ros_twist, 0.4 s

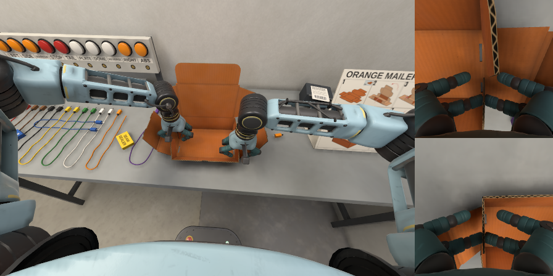R 405 -90 49, 9 0 -100, 0 100 0, 36, tips 19 -26 111, 19 26 111, -19 6 105, -19 -7 105. L 478 149 29, 9 0 -100, 0 100 0, 36, tips 19 26 110, 19 -27 111, -19 -7 104, -19 7 104. Base. Head 4 53. Camera 126 5 502, 60 4 -80, 6 -100 0

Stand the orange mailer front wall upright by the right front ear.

right_twist: {linear: {x: 0.057, y: 0.001, z: -0.044}, angular: {x: 0.00, y: 0.00, z: 0.00}}
right_gripper: {position: 0.036}
right_thumb: {thumb_x: 0.000, thumb_y: 0.000, thumb_z: 0.000}
right_index: {index_x: 0.000, index_y: 0.000, index_z: 0.000}
right_middle: {middle_x: 0.000, middle_y: 0.000, middle_z: 0.000}
right_ring: {ring_x: 0.000, ring_y: 0.000, ring_z: 0.000}
left_twist: {linear: {x: 0.001, y: -0.001, z: 0.001}, angular: {x: 0.00, y: 0.00, z: 0.00}}
left_gripper: {position: 0.036}
left_thumb: {thumb_x: 0.000, thumb_y: 0.000, thumb_z: 0.000}
left_index: {index_x: 0.000, index_y: 0.000, index_z: 0.000}
left_middle: {middle_x: 0.000, middle_y: 0.000, middle_z: 0.000}
left_ring: {ring_x: 0.000, ring_y: 0.000, ring_z: 0.000}
cmd_vel: {linear: {x: 0.000, y: 0.000}, angular: {z: 0.000}}
head: {pan: 0.00, tilt: 0.00}
